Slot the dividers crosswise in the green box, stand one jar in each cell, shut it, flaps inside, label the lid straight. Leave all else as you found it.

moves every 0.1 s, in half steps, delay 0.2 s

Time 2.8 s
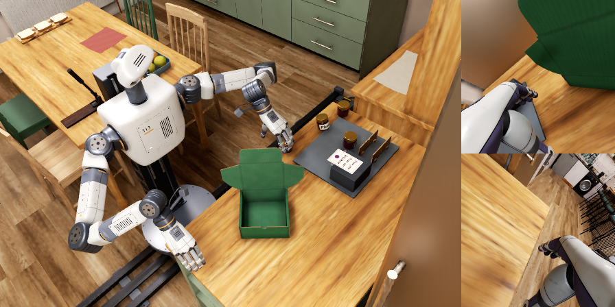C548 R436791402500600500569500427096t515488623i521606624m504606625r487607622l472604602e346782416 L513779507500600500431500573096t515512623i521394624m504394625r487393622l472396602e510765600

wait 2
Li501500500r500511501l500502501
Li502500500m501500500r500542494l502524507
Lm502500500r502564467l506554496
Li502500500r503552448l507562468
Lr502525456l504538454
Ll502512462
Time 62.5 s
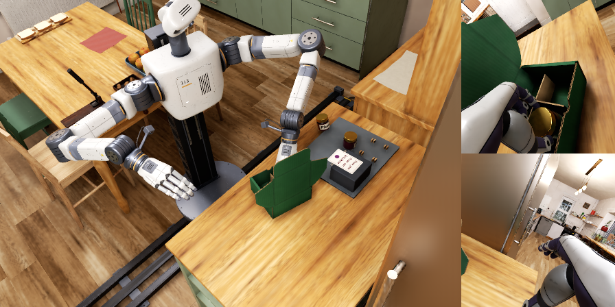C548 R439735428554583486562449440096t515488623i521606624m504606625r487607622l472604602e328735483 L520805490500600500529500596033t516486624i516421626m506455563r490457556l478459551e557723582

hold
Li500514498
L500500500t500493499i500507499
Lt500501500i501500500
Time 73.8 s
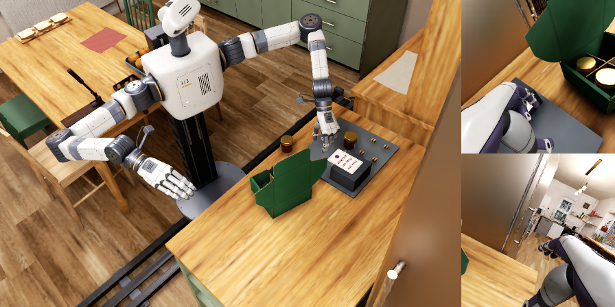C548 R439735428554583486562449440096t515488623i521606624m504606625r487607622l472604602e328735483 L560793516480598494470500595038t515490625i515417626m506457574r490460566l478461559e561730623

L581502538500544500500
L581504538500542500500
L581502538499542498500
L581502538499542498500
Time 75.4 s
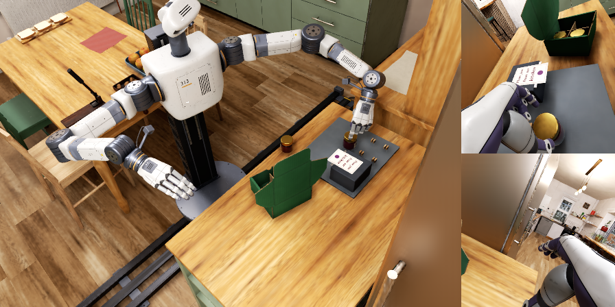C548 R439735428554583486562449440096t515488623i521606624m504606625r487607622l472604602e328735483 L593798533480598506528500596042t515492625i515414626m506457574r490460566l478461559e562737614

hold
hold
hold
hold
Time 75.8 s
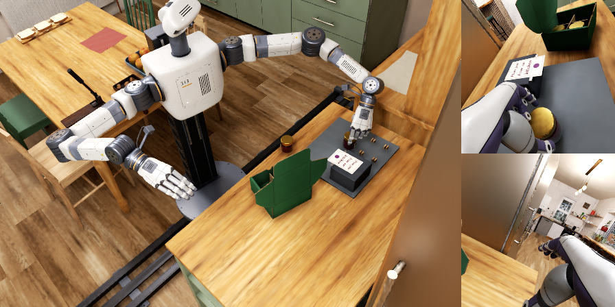C548 R439735428554583486562449440096t515488623i521606624m504606625r487607622l472604602e328735483 L593804533480598506528500596043t515493625i515413626m506457574r490460566l478461559e562740613

Lt500489500i500510500
hold
Lt500489500i500510500
Lt500501500i500501500
Lt500496499i500506499m500500499r500500499
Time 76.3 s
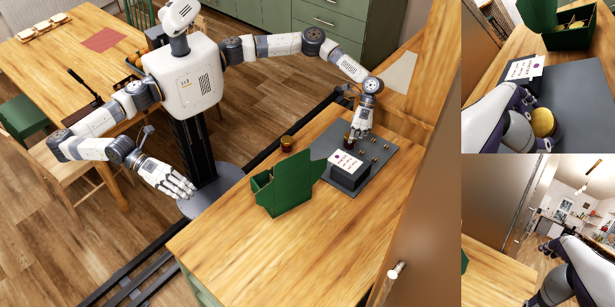C548 R439735428554583486562449440096t515488623i521606624m504606625r487607622l472604602e328735483 L593804533480598506528500596034t515487625i515419626m506457574r490460566l478461559e562740613

Lt501490498i501512498m500500497r500500497l501500497
Lt501486498i502514498
Lm500500497r500500497
L500486500t501484498i501515498m500500497r500500497l501500498
L500464500m500500497r500500497l501500498
L485440496m500500497r500500497l500500498
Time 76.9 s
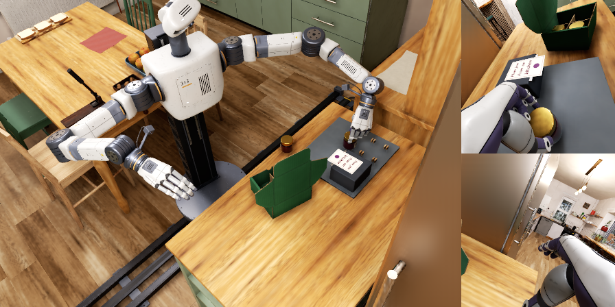C548 R439735428554583486562449440096t515488623i521606624m504606625r487607622l472604602e328735483 L593804533480598506528500596033t515487624i516421625m506457571r490460563l479461557e562740613

L458428492m500500497r500500497l500500498e498468528
L429432484e495464536
L407444479m500500497r500499497l500499498
L395458476500502500500
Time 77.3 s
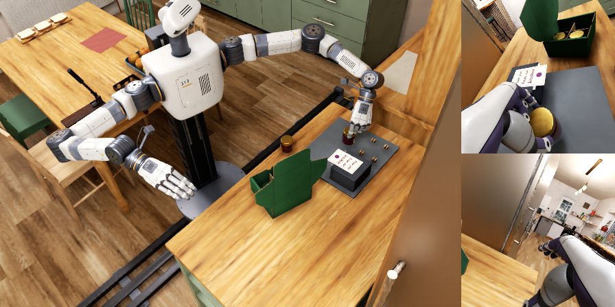C548 R440735428554583486562449440096t515488623i521606624m504606625r487607622l472604602e328735483 L590795532480598506528500596033t515487624i515421625m506457567r490460560l479461554e562736616

L394462474
L393462473m500499498r499499499l500499499
L392462471
L391464469e499480494
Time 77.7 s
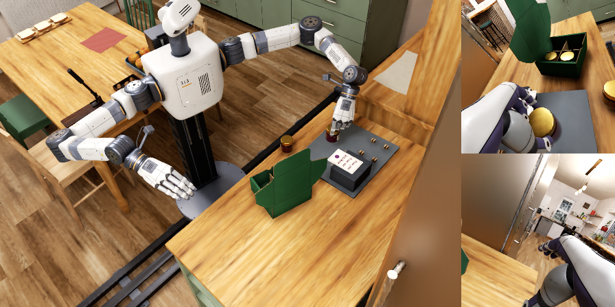C548 R439735428554583486562449440096t515488623i521606624m504606625r487607622l472604602e328735483 L570785528481598506529500596033t515487624i515421625m506457564r490459557l479460552e561732623

L392468466m500499500r500498499l500499499e500474482
L395474458e502476468
L398480452e502476454
L401484444e501474439
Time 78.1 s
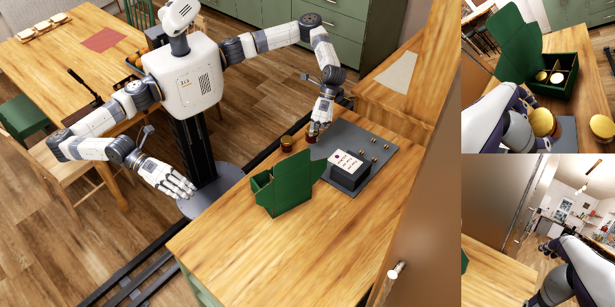C548 R439735428554583486562449440096t515488623i521606624m504606625r487607622l472604602e328735483 L549778521481598506529500596033t515487624i515421625m506455563r490458556l478459551e561728622

L404490436e499472425
L411498428e495474413
L416508421500502500500e490476402
L423514416e484482396
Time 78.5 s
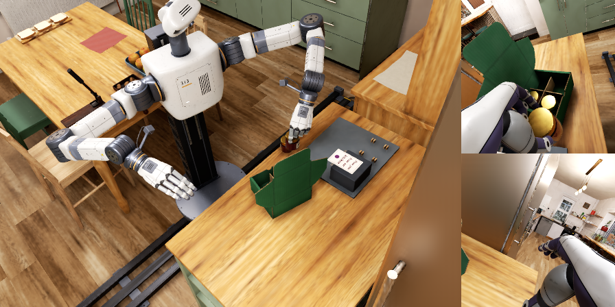C548 R439735428554583486562449440096t515488623i521606624m504606625r487607622l472604602e328735483 L528775510480598506529500596034t515487624i515421625m506455563r490457556l478458551e561723610

L427518411e478488393
L432524413498500501500e473492400
L439536421e470500408
L456534443
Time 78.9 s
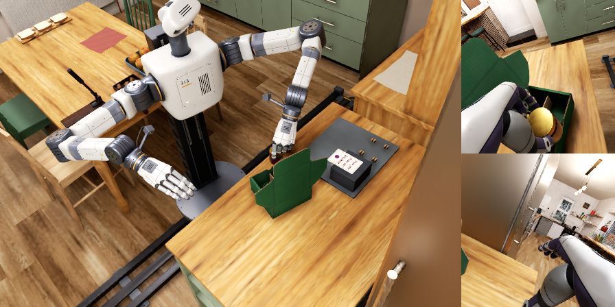C548 R439735428554583486562449440096t515488623i521606624m504606625r487607622l472604602e328735483 L512777494481598507530499595034t515487624i515421625m506455563r490457556l478458551e558719590

L479518470
hold
hold
hold
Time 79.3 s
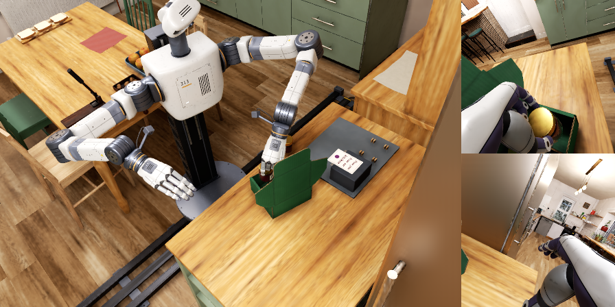C548 R439735428554583486562449440096t515488623i521606624m504606625r487607622l472604602e328735483 L503783481480598507530500595034t515487624i515421625m506455563r490457556l478458551e553720575

hold
hold
L498536496t500484498
L499574494
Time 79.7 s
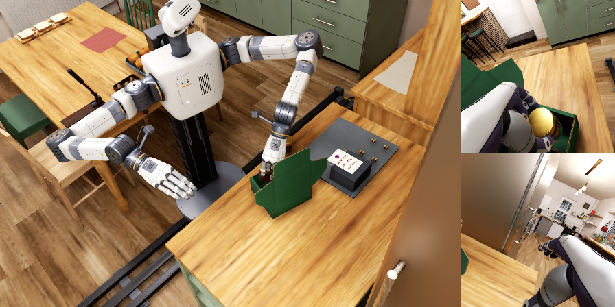C548 R439735428554583486562449440096t515488623i521606624m504606625r487607622l472604602e328735483 L503783482480598506530500595034t515487624i515421625m506455563r490457556l478458551e553720575

L500598496e498540479
L501590497500498500500
L500568500
L499544503
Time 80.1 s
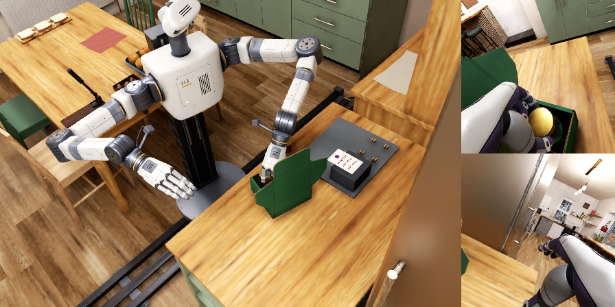C548 R439735428554583486562449440096t515488623i521606624m504606625r487607622l472604602e328735483 L503795481480598506530500595034t514487624i515421625m506455563r490457556l478458551e553725572

L500518500
L500506500
hold
hold
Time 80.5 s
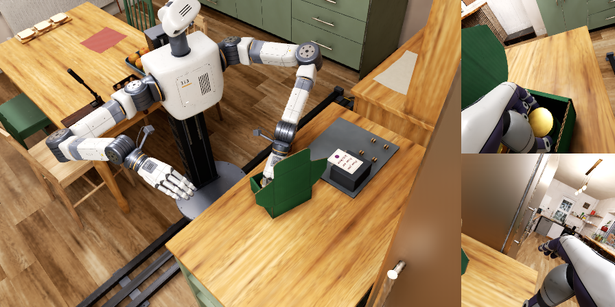C548 R439735428554583486562449440096t515488623i521606624m504606625r487607622l472604602e328735483 L503806481480598506529500596034t514487624i515421625m506455563r490457556l478458551e553730571

Lt501488499i502512499
Lt500496500i500504500
Lt500501500i500499500
Lt500503500i499497500
Lt500503500i500497500
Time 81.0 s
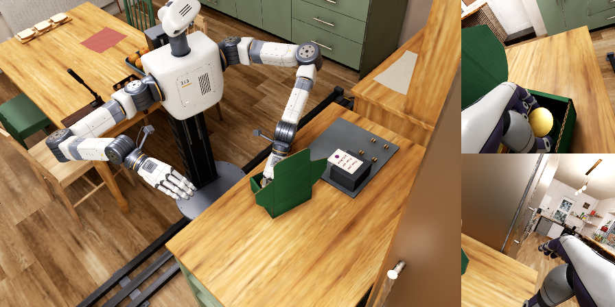C548 R439735428554583486562449440096t515488623i521606624m504606625r487607622l472604602e328735483 L503806481480598506529500596034t514487624i515421626m506455563r490457556l478458551e553730570

hold
L500496500t500501500m500501502r500501502l500501501
L500472500m500501506r500502504l500502504
L502444504t501499500r500503505l501503504
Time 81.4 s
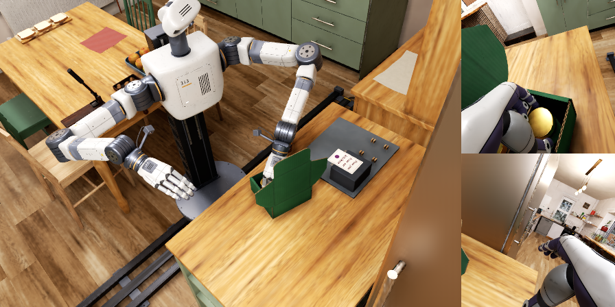C548 R439735428554583486562449440096t515488623i521606624m504606625r487607622l472604602e328735483 L503806481480598506529500596039t514490624i515418626m506455563r490457556l478458551e553730571

L508428521500496500500m500500506r500501506l501501505e507452532
L517434543500490500500m500500505e514450551
L530460570500480500500m500501505r500500504l500500502e522458576
L540490590500474500500l500500502e525468595
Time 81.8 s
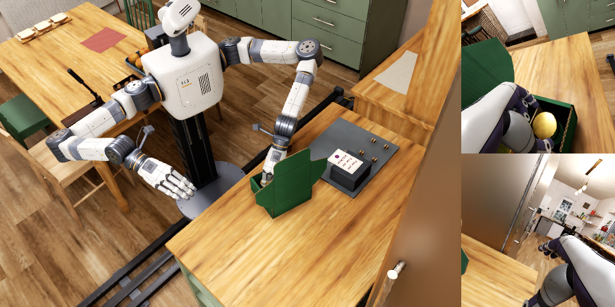C548 R439735428554583486562449440096t515488623i521606624m504606625r487607622l472604602e328735483 L503797482480598506528500596038t515490624i515417626m506456569r490460561l478461555e554725574

L542510599500474500500m500500502r500500502e522480603
L542512600501474502500l501500502e524510611
L542510600501474502500r500500501e523532623
L543512601502472499500
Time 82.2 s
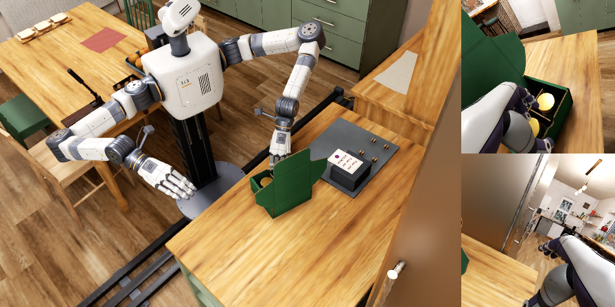C548 R439735428554583486562449440096t515488623i521606624m504606625r487607622l472604602e328735483 L511793499480598502513501599037t515489624i515417626m506457574r490460565l478461558e558718591

L544512603502472499500
L542510600500474500500e492552633
L542510600500474500500
L540510594502474499500
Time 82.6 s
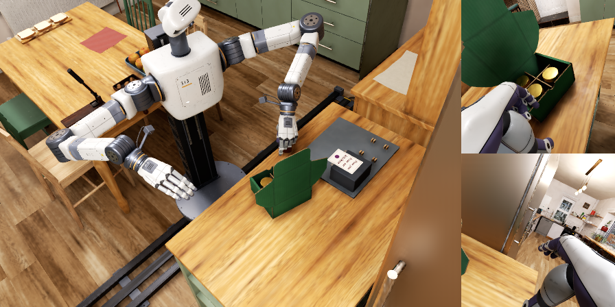C548 R439735428554583486562449440096t515488623i521606624m504606625r487607622l472604602e328735483 L519795519479598498493500600037t515489624i515417626m506456574r490460566l479461559e561725617

L526506561502484499500
hold
hold
L500502496
